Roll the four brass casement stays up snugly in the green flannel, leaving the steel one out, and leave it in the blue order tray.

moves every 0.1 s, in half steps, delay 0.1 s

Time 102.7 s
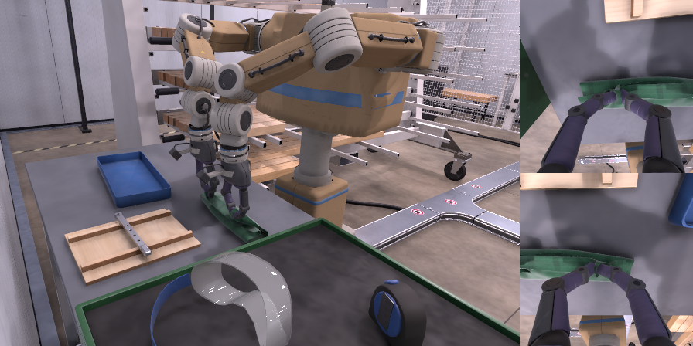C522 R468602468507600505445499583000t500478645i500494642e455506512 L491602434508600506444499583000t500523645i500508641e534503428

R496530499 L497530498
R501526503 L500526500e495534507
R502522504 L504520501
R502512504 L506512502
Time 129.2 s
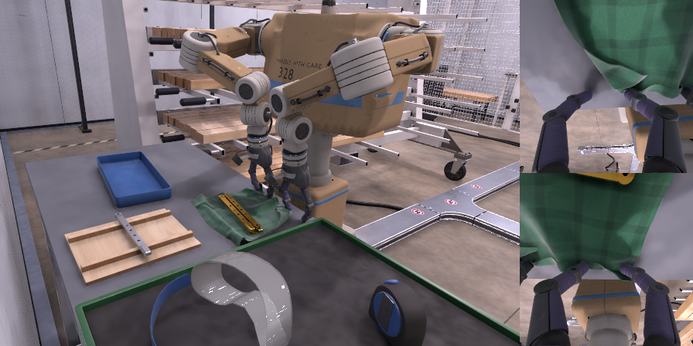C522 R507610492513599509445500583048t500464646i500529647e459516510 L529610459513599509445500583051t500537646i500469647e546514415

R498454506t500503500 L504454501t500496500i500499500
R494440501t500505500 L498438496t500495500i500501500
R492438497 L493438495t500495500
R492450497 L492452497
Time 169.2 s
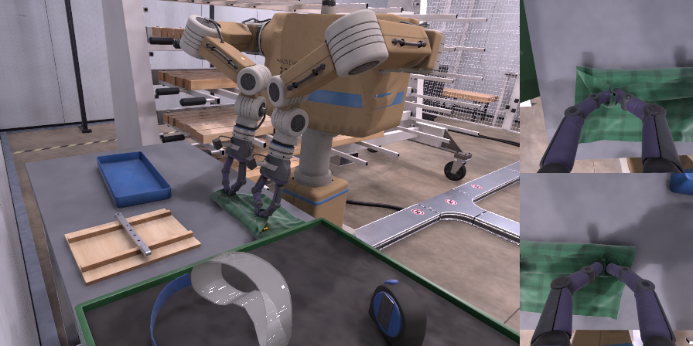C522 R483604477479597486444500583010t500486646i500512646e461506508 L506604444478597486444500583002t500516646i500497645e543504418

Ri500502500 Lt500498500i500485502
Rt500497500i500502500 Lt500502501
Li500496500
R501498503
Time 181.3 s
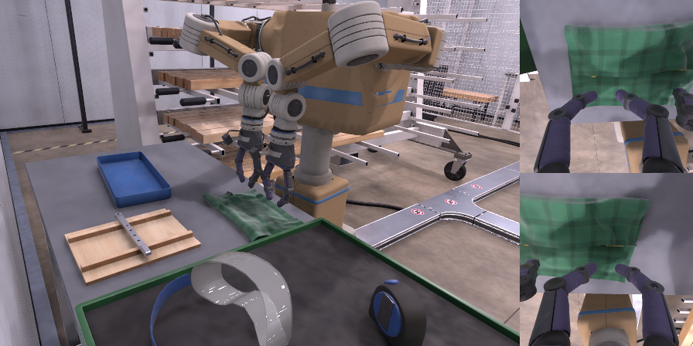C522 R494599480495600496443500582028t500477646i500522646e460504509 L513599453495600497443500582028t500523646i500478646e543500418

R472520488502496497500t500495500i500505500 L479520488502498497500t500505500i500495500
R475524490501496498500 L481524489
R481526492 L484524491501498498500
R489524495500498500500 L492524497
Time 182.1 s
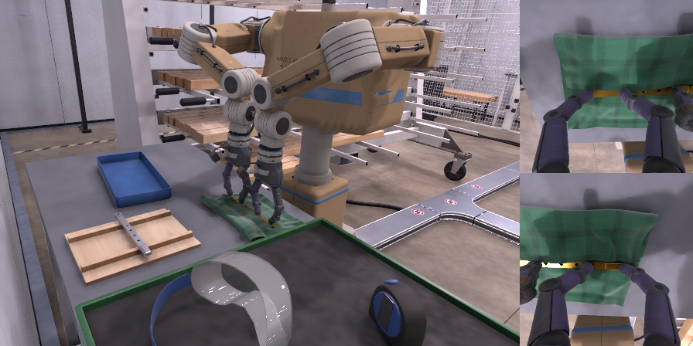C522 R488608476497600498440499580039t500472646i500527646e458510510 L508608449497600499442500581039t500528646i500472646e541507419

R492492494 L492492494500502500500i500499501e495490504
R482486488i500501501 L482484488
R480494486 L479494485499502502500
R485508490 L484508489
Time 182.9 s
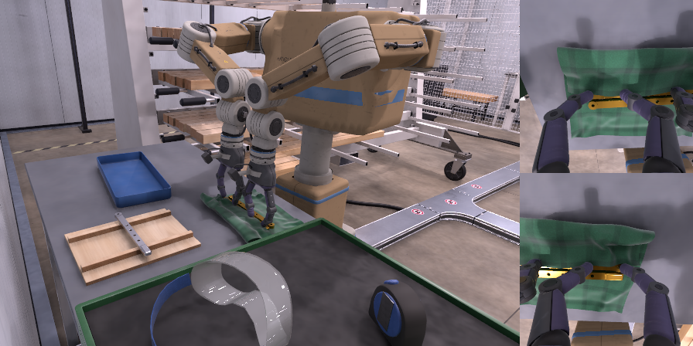C522 R483608473497600498440500580040t500472646i500528647e458510510 L503608446497600498443500582039t500528646i500472646e540506421

Rt500505500
Rt500506500i500494500 Lt500495500i500504500
Ri500494500 Lt500495500i500504500
Rt500501500 Lt500499500
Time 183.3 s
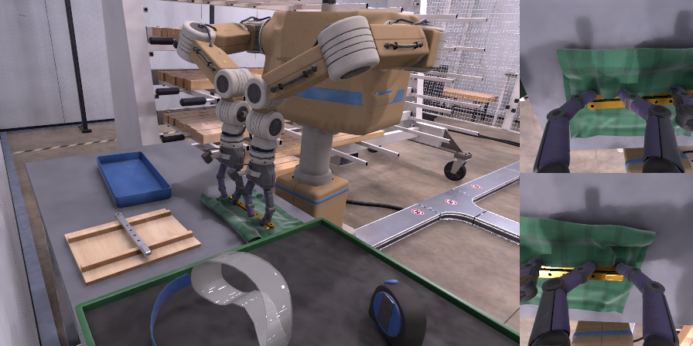C522 R484608473497600498440500580030t500475647i500521647e458510511 L503608446497600499443499582031t500525646i500478646e540506421

Ri500494500 L504502501i500504501
Ri500494500 Li500504501
Ri500494500 Li500504501
Ri500494500 Li500505500
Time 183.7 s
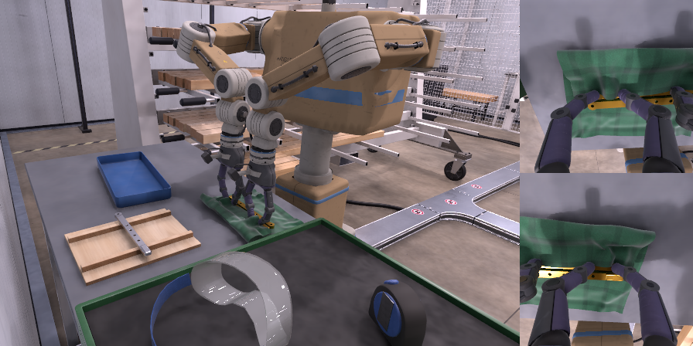C522 R483608473497600498440500580023t500474647i500514647e457510511 L503608446497600499443499582026t500526646i500483646e540506420

Ri500494500 Li500505500
Ri500494500 Li500504500
Ri500494500 Lt500499500i500504501
Ri500494500 Li500504501
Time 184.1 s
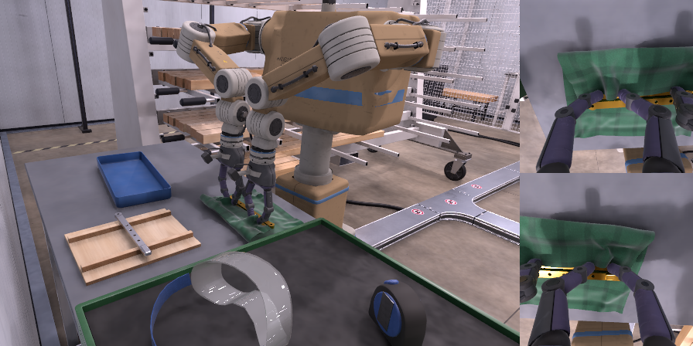C522 R483608473497600498440500580017t500474647i500507647e457510511 L503608446496600499443499582021t500526646i500489646e540506420

Ri500494500 Li500504501
Ri500496499 Li500505500
Rt500512497i500487493 Li500505500
Rt500521492i500476484 Li500505500
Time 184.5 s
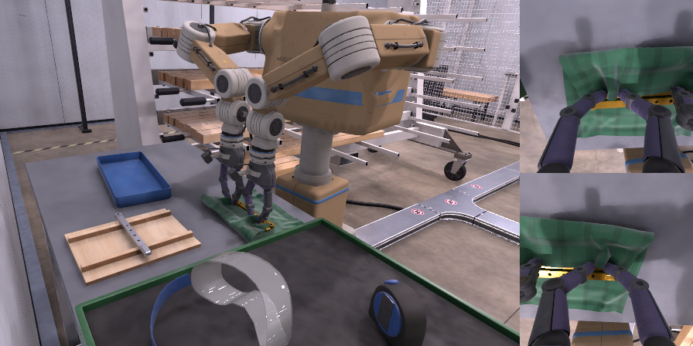C522 R483608473497600498440500580008t500475646i500500645e457510511 L503608446496600499443499582015t500526646i500495646e540506420

Rt500527489i500470478 Li500504500
Rt500522490i500476482 Lt500495499i500505498
Ri500479485 Lt500484495i500517490
R501498503500500500500 Lt500476491i500527481
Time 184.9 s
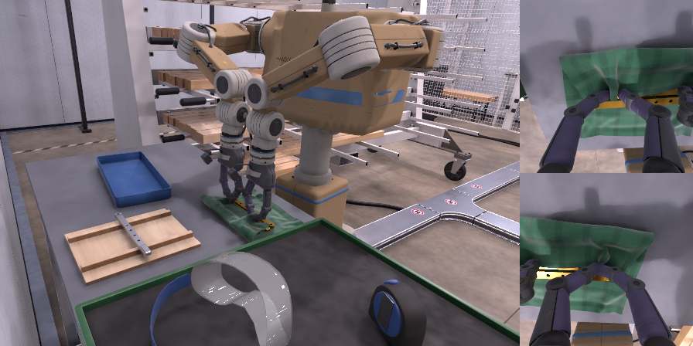C522 R483608473497600498440500580000t500483644i500492640e458510511 L503608446496600499443499582008t500525646i500500645e540506420

Lt500476490i500527480
hold
Li500525482
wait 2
R501494506500502500500t500515494i500484490 L500484500
R502490508500504500500t500513495i500487492 L497470498
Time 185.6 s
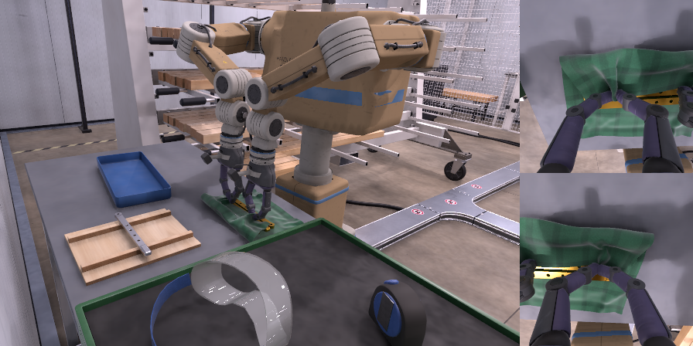C522 R483608473497600498440500580000t500483644i500492641e457510511 L503608446497600499443499582000t500520645i500504643e540506420

R500488510t500511497i500495497 L494462498
R500488510500502500500t500505500i500511503 L494462498
R500488510500504500500t500501501i500522505 L489464498
R498490506t500499501i500522505 L483468493
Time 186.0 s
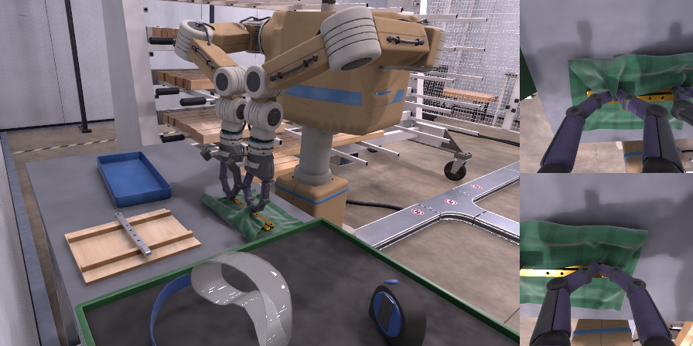C522 R483606474497600498442500581000t500483645i500495642e456509512 L501601445497600498443499582000t500520645i500504643e541501420

R493494503t500496501i500518503 L471474485
R489496498t500496500 L463482479499500502500
R487496494t500496500i500507500 L460490477498500503500
R482496490t500496500i500505500 L459498474498500503500
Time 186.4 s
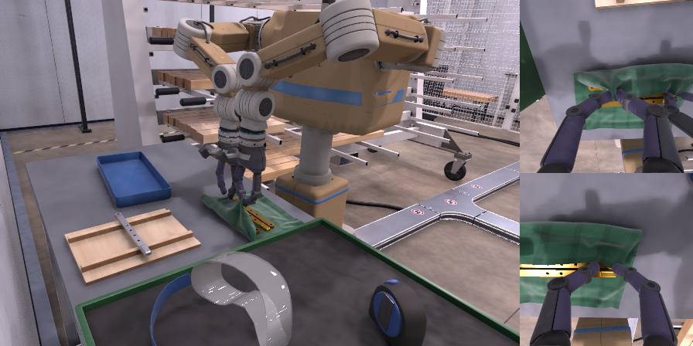C522 R481605474497600498443500582021t500481646i500518646e455508512 L494596441496600498443499582000t500520645i500504643e539498423

R477496487499500502500 L465508476495500504500
R473498483498500503500t500497500i500504500 L470516477494500505500
R472498481498500503500 L475524480495500507500
R470498480498500503500t500497500i500503500 L476528481
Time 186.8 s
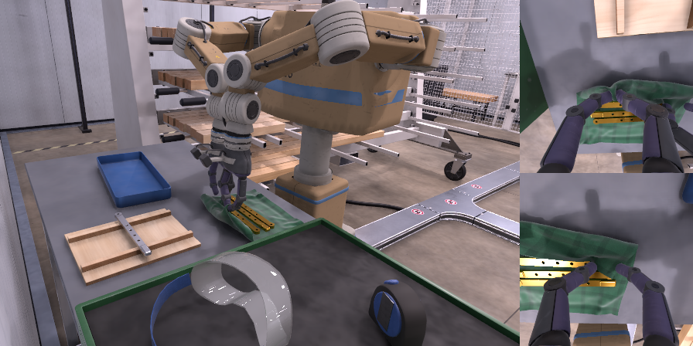C522 R476605471496600498443500582028t500477646i500522646e455508512 L487598436494600496443500582000t500520645i500504643e536500425

R470498480 L476526481497500505500
R475498483498500503500 L479522485495500507500
R487498491 L490510493
R497496498 L500502500
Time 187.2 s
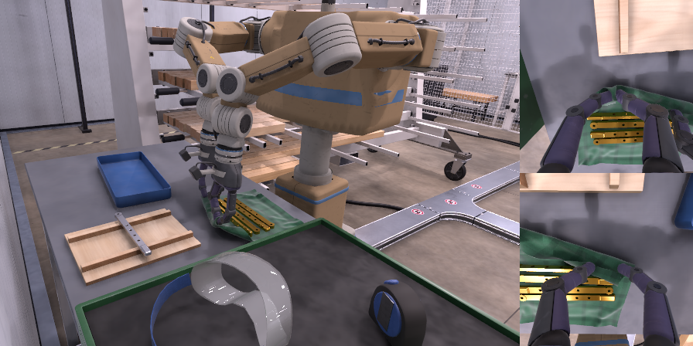C522 R470605467494600497443500582034t500474646i500525646e456508512 L481604431491599493443500582000t500520645i500504643e534506428

hold
hold
R508508496501500498500 L506498492498500503500
R513518492 L509502484497500505500
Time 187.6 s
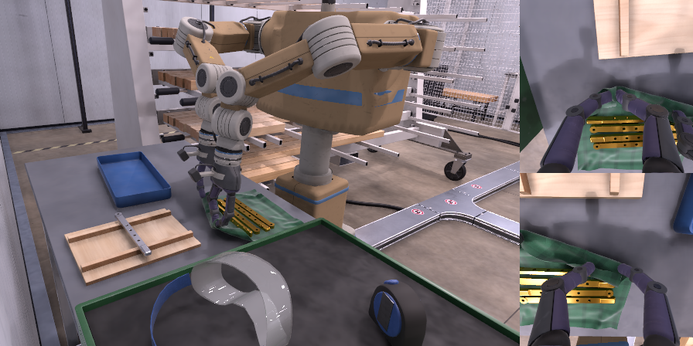C522 R469605466494600496443500582034t500474646i500525646e457508511 L481605431490599493443500582000t500520645i500504643e535506427

R511518488 L510504482497500505500
R502516487 L506506480497500505500
R491510489498500503500 L502506482497500505500
R482504490495500504500 L501506484497500505500t500480492i500523484
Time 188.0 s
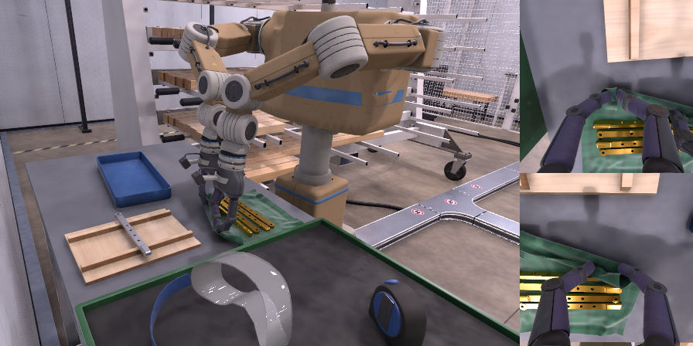C522 R471609463495600497443499582034t500474646i500525646e460511509 L482606427487599491443500582000t500520645i500504643e537506425

R478500490495500504500 L500504490t500483493i500520487
R478498490498500503500 L499502494498500503500t500484494i500518489
R478498490498500503500 L501500496t500486496i500510494
R480500491497500505500 Lt500492499i500493500
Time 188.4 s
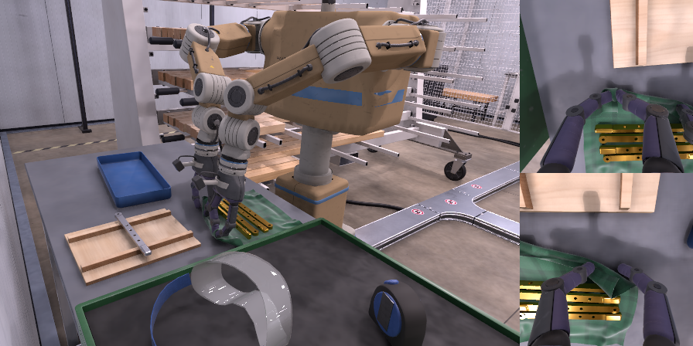C522 R466610460492600495443500582035t500474646i500525646e461512509 L482608424484598489443500582000t500520645i500504643e538507423

R480498491497500505500t500501500 L503498499t500496501i500482503
R481498492497500505500 L501498498499500502500t500500501i500479503
R485494494 L499498497t500503501i500480503
R489486498 L498496499499500502500t500504500i500489501
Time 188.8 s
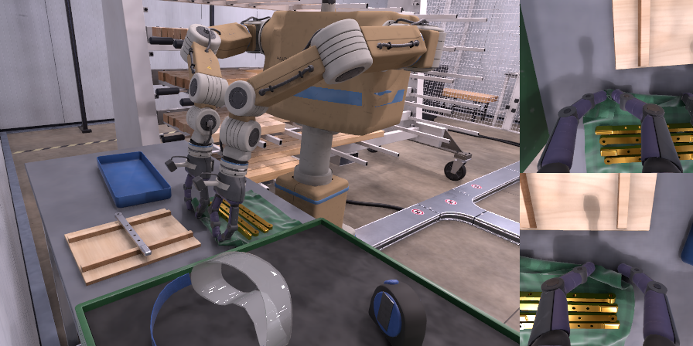C522 R461610457489599493443500582034t500475646i500525646e461512509 L482608423483598488443500582010t500516646i500490645e538508423

R496482499 L497494498t500505500i500494500
R499480502 L495494497499500502500t500506500i500496500
R501478506 L497492498499500502500i500496500
R504474508t500499500 L498488499t500505500i500495500
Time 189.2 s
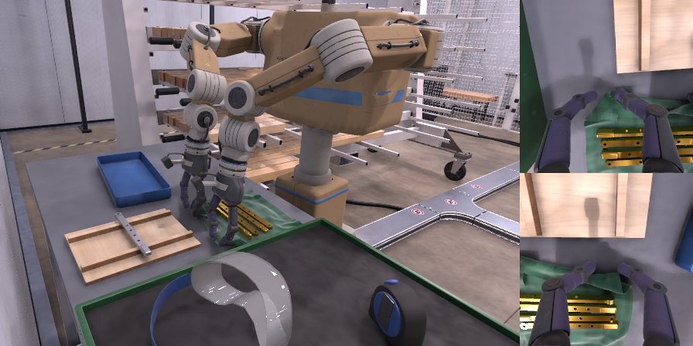C522 R460607456489599492443500582034t500475646i500525646e461510509 L481608422482598488443500582027t500522646i500478646e538508423

R516468516501500498500 L503472507501500498500
R526464525502500497500i500501500 L508460513502500497500t500503500i500496500
R533464530502500497500t500499500 L511454515503500495500t500502500
R530468528502500497500 L510458517503500495500
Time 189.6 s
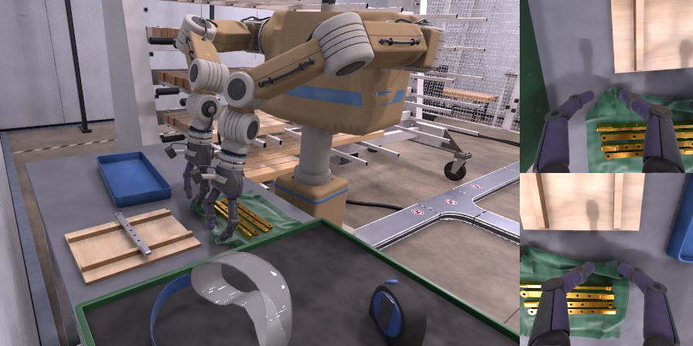C522 R463601459490599493443500582035t500474646i500525646e458505510 L481603423483598489443500582037t500527646i500473647e538504423

R517480517 L508476510
L502490504
hold
hold
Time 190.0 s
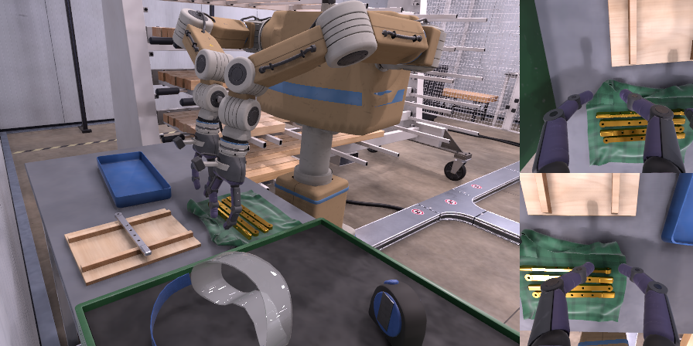C522 R467597463491599493443500582036t500473646i500526647e456502512 L482597425485598490443500582040t500528646i500472647e539500422

hold
hold
R511504502501500498500t500502499i500497499 L514504512502500497500t500498499i500503499
R520510502t500506499i500491498 L526510523503500495500t500493498i500509498
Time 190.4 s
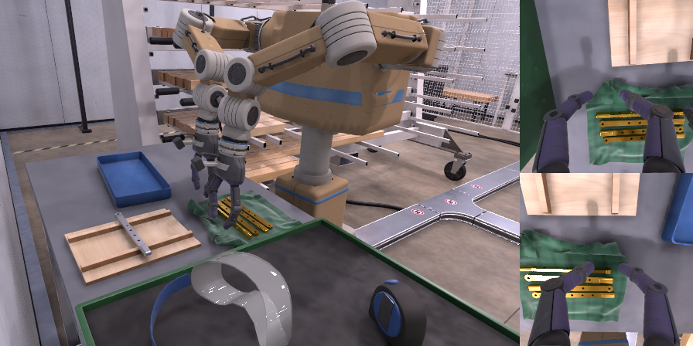C522 R467598463492599494443500582035t500474646i500526646e456503511 L483598426486599491443500582039t500528646i500472646e539500422

R524510500501500498500t500503499i500496499 L532512527505500493500t500495500i500505500
R524510500501500498500t500509498i500487497 L532510527505498493500i500503501
R523512501501500498500t500501500i500500501 L531510526505498493500t500497501i500502501
R523512501501500498500t500507499i500491498 L532512524505500493500t500496499i500507498
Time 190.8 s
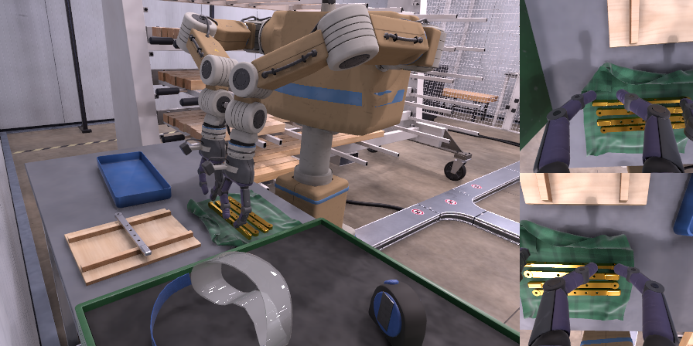C522 R472600462493600495443500582020t500481644i500517644e458505510 L489600431490599493443500582029t500523646i500477646e540501421

R522516500501500498500t500500502i500502502 L530518523503500495500t500488496i500519494
R519522501501500498500t500503500i500494499 L524522521503500495500t500497499i500504499
R511524502t500497501i500503502 L514522515t500491498i500511497
R505520503t500499500i500503501 L505520506t500504503i500493504
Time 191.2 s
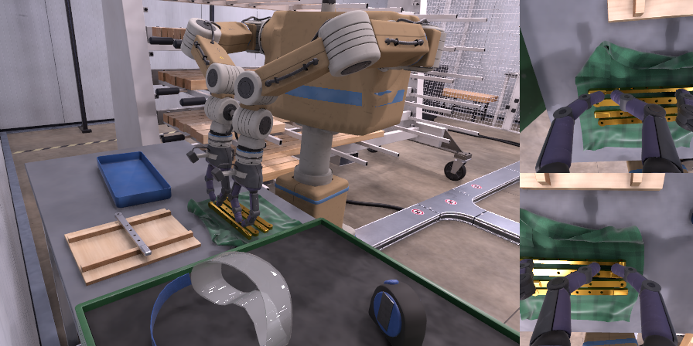C522 R476605462494600496443500582015t500483645i500514645e462508508 L494605435494600496443499582010t500515644i500489644e540504420

R502510504t500499501 L502512501t500504502
Lt500507503i500492503
Rt500498502i500504502 Lt500508503i500491503
Rt500497502i500504502 L502506501t500509503i500490503
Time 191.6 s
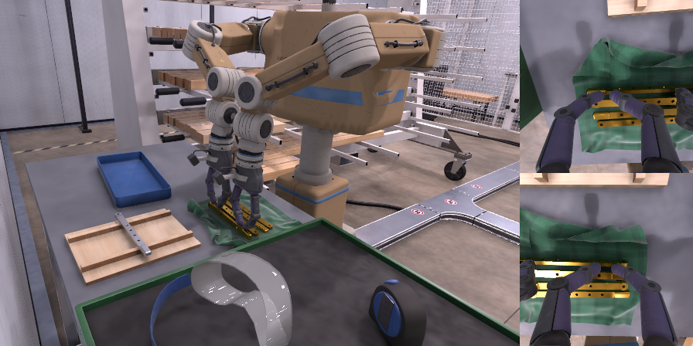C522 R476606462494600495443500582015t500484645i500515645e462510508 L494606435494600496443499582008t500513644i500489644e540506421

Rt500496502i500505502 Lt500510504i500489504
R498504503i500505502 L500504500t500510504i500489504
R494502501t500495502 L495502497t500510504i500489504
R494504498i500506502 L493504495i500489503
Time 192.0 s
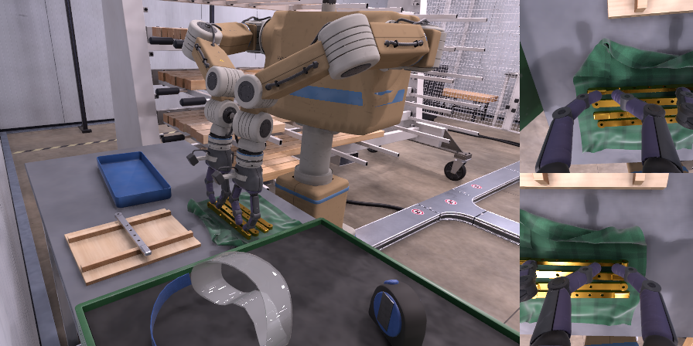C522 R475606462494600496443500582018t500483646i500517646e462509508 L494606435494600497443499582018t500518646i500484646e540505421

R491504496 L492504494t500508503
R491502496t500495502 L492504497t500507502i500492502
R493498500i500504502 L496500499t500506502
R503488509500498500500 L506490509498498499500
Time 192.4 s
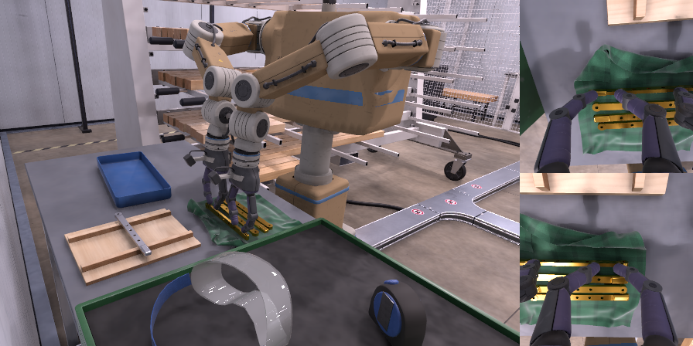C522 R474606461494600496443500582022t500481646i500519647e462509508 L492606434494600497443499582027t500522647i500478647e539505422

R514480522 L517480521t500499500i500499500
R531482533501498498500t500501500i500499500 L532482534501498498500t500491497i500509497
R543490540502498497500t500503499i500497499 L545490541502498497500t500488496i500514496
R543498540502498497500 L544498538502498497500t500498499i500504499
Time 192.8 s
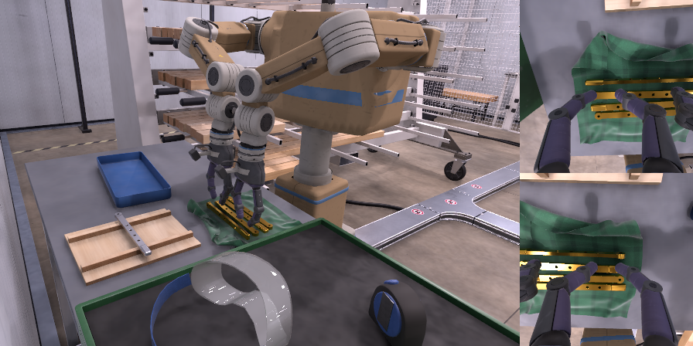C522 R478603465495600496442500581025t500479647i500521648e460507509 L497603439495600497442500581022t500519646i500480647e540503421

R532500532502498497500t500502499i500498499 L534500531502498497500
R519498518 L521498519
R507498507 L507498507t500501500
hold
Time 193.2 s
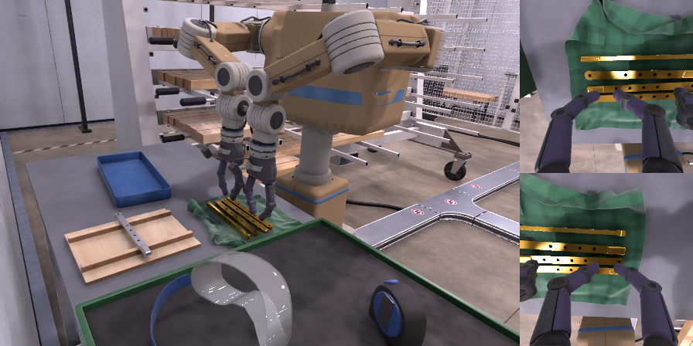C522 R484603470497600497441500581020t500481646i500518647e458508510 L503603444497600498441500581019t500519646i500482646e541504419

hold
R486496488 L486496488499500502500
R470496472498502503500 L469496471498502503500
R463498465 L462498464498502503500
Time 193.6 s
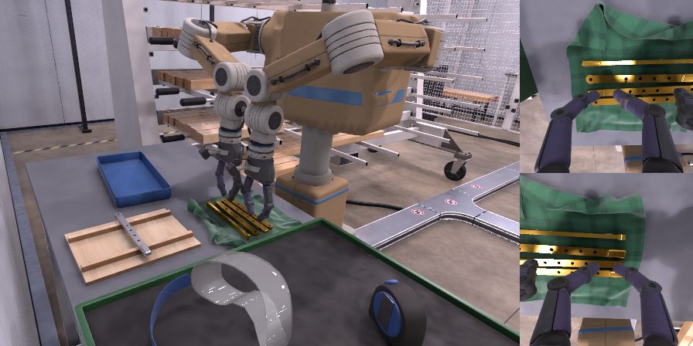C522 R482603468497600498441500581020t500481646i500518647e459508510 L501603442496600498441500581020t500518646i500482646e541504419

R463502465497502505500 L462502464498502503500
R476510479 L475510476498502503500
R488518492 L488518489
R491514496 L492514494
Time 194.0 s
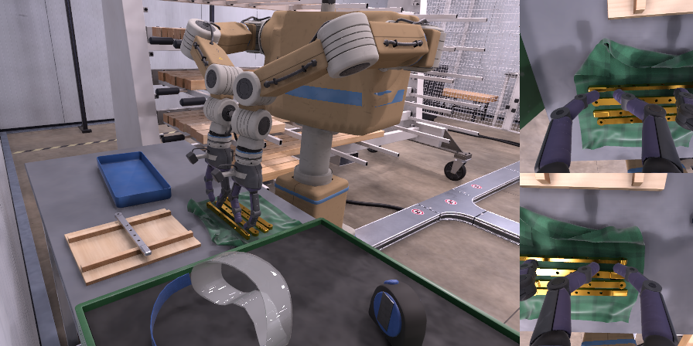C522 R475605462495600496442500581020t500481646i500518647e461508508 L494605435495600497442500582020t500518646i500482646e540505421

R486504493 L488504492
R481506489 L484504489t500501501
R481506489 L482504488i500499501
R484502491 L485502490t500502501
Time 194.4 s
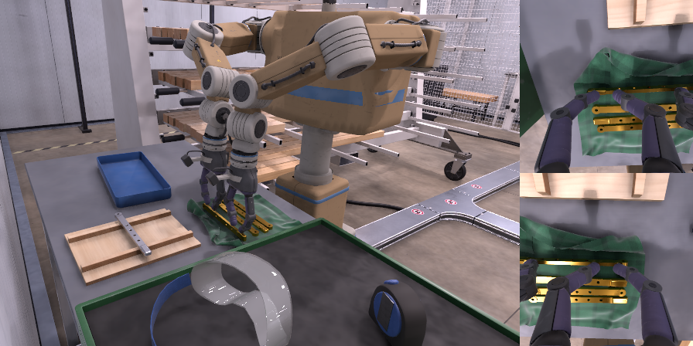C522 R472606459495600496442500581019t500482646i500518646e463510507 L490606433494600497442499582018t500517645i500482646e538506423

R489496498 L492496494
R506486512t500499501 L508486510
R525478527501500498500t500499500 L525478527498498499500t500502501i500499501
R545482541 L545482541499498497500t500500501
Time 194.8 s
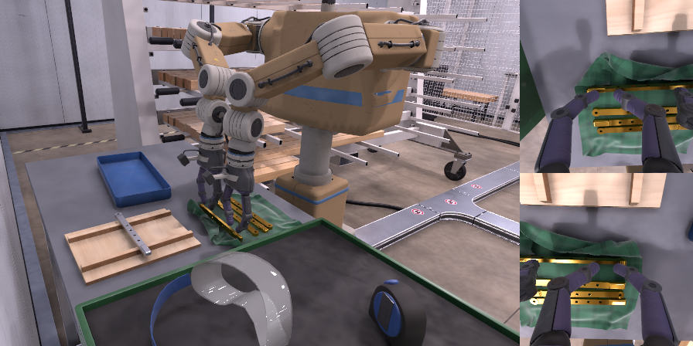C522 R472604461495600496442500581021t500481646i500518647e461508508 L491604434494600496442500581021t500519646i500482647e539504422

R555492547502498497500 L558492550502498497500t500499500
R551498545 L554498545502498497500i500501500e510496490
R541500536502498497500 L541500536502498497500e504496498
R523500523e501498496 L524498521
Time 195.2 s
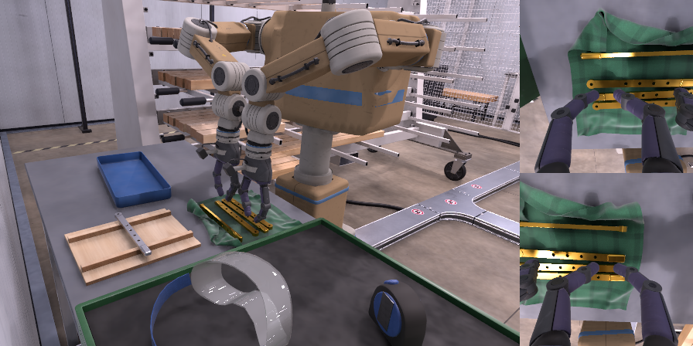C522 R482603469496600497441500581021t500481646i500518647e459508510 L501603442496600497441500581020t500519646i500482647e541503420

R508498510 L509498508
L503498502501500498500
hold
R500500500 L500498500
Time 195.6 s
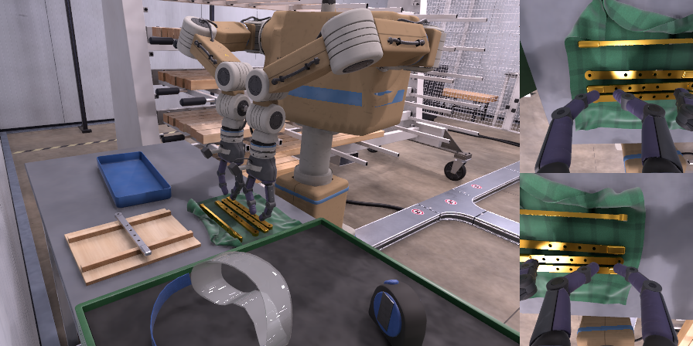C522 R484603471497600498441500581021t500481646i500518647e458507510 L503604444497600498441500580020t500518646i500482647e541503420

R490504493500502500500 L487504491500502500500
R481510485500504500500 L476510481500504500500
R481518485 L480516484
R488520492500502500500 L490520490500502500500
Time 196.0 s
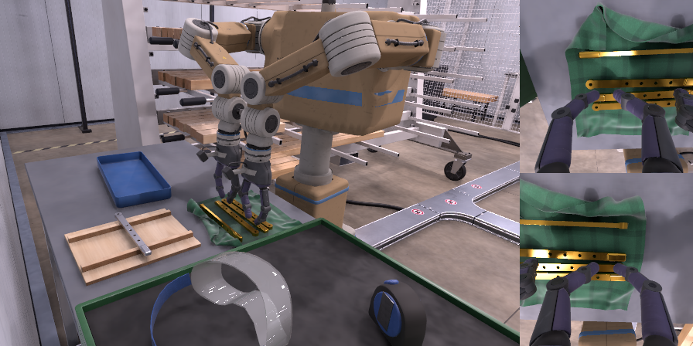C522 R480606468497600498442500582021t500481646i500518647e460509509 L499606441497600498442500581020t500518646i500482647e540505421

R501510503 L502512501
R513502509 L510502510
R516500511 L515502513
R517498514 L517500514t500501500
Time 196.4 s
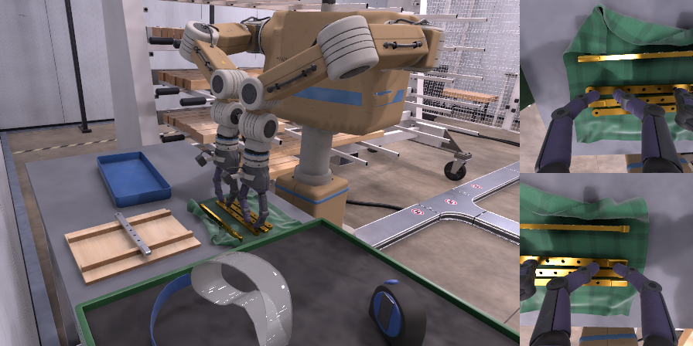C522 R482608468497600498443500582020t500481646i500518646e460510509 L500608441497600498442500582019t500518646i500482647e540506421

R516492516 L519492515i500499500
R516486516501500498500t500501500 L520486516501500498500
R514494515 L517494517
R514508515501498498500 L514508515501498498500
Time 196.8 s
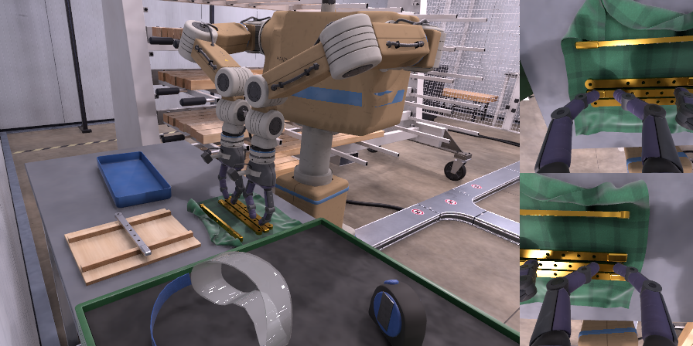C522 R485606471498600498443500582020t500482646i500518647e459509509 L503606444498600499443500582020t500519646i500482647e541505420

R514508512 L512508511
R512500511t500499500 L512502511
R514500512 L516500511
R515500513500502500500 L516500511500502500500
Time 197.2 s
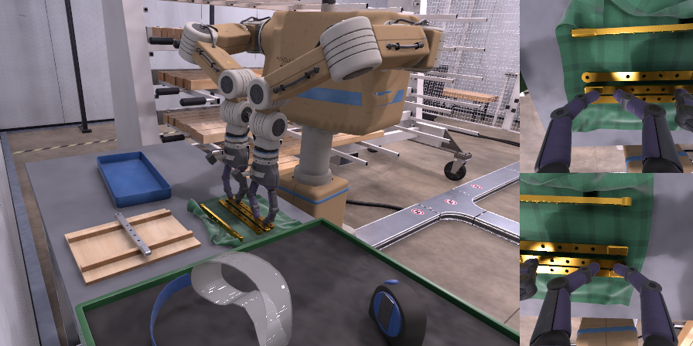C522 R487608473498600499442500581019t500482646i500518646e459510509 L506608446498600499442500581020t500518646i500482646e541506420

R515500513 L514500512
R515498513 L514498512
R515492513502500497500 L517492514502500497500
R516486516503500495500i500501501 L517486517503500495500i500500501
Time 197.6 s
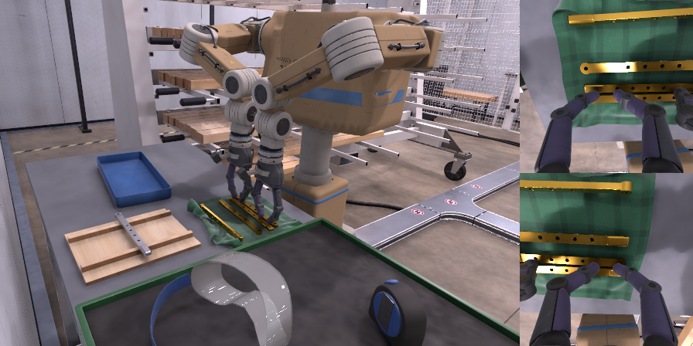C522 R490608475499600499442500582020t500481646i500518646e460511509 L509608448498600499442500582020t500519646i500482646e542506419

R515494517502500497500 L515494517
R513508516502500497500 L511508515501500496500
R514508515 L514508515
R515502513i500500499 L517502514i500500499
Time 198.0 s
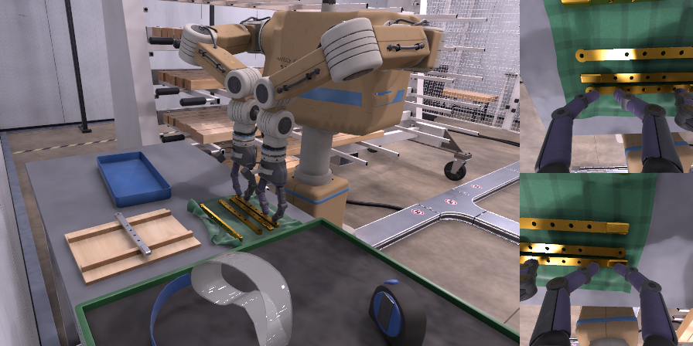C522 R493608478501600501443500582020t500481646i500518647e459511510 L511608451501600501442500582020t500519646i500482647e541507419

R520500514 L520502514
R520498514t500499500i500502500 L520500514t500501500i500498500
R517490514 L522490508501500498500t500502500
R517482514501500498500t500495501i500505501 L525482503t500505500i500496500
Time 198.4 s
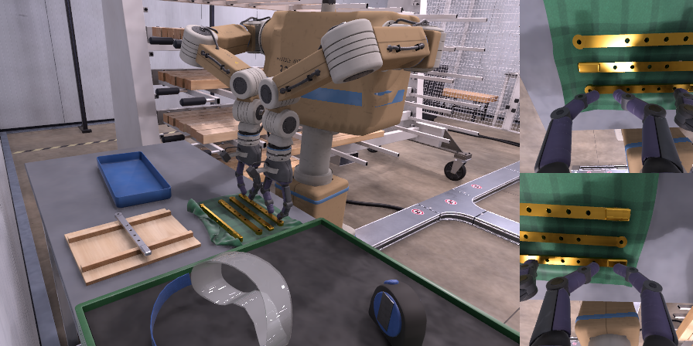C522 R497608481502600501443500582021t500481646i500518646e460512509 L515608454502600501442500582020t500519646i500482646e541507419

R520484516502502497500t500497500i500503500 L530484502502502497500
R524490519503502495500 L532490503503502495500t500502500
R515494513i500501500 L520494502
hold
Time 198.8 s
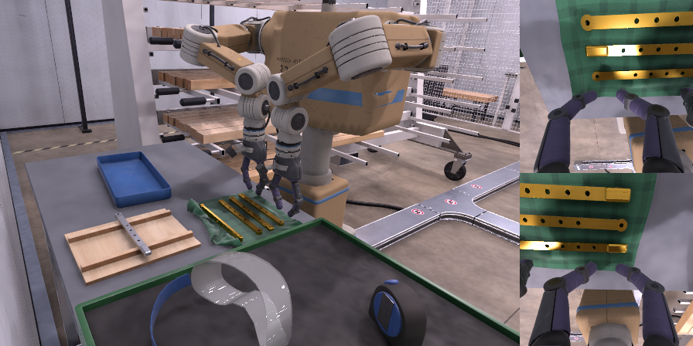C522 R501605484504600503443500582027t500478646i500522646e460511509 L521605454504600503443500582028t500523646i500478646e544506416

hold
hold
R501510503 L501510503
R502522501 L502522501
